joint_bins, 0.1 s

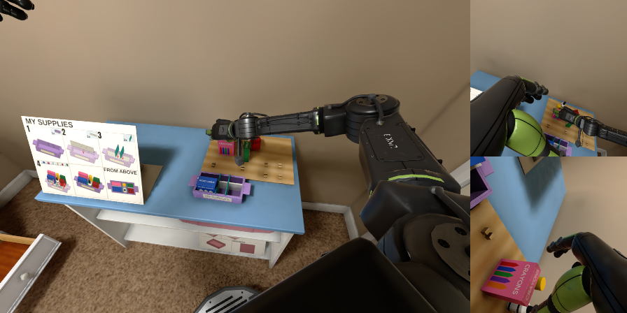R joints 81 47 -106 90 31 -30 15, 627 -240 899, 52 -37 -77, 58 82 1, 95, tips 15 -8 124, 24 101 125, 7 102 125, -10 40 66, -21 40 59. L joints 100 38 -40 97 95 -89 82, 440 81 1391, -12 -77 -62, -99 7 11, 96, tips 15 12 123, 21 -106 124, 4 -106 125, -13 -107 122, -28 -104 102. Torso joints 457. Base. Head -25 48. Camera 95 -34 1424, 60 -29 -75, -43 -90 0

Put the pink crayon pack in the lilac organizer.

129 128 127 128 129 127 127 251 128 128 128 128 128 128 128 128 128 128 128 128 128 128 128 128 128 128 128 128 128 128 255 128 128 128 128 128 128 128 128 128 128 128 128 128 128 128 128 128 128 128 128 128
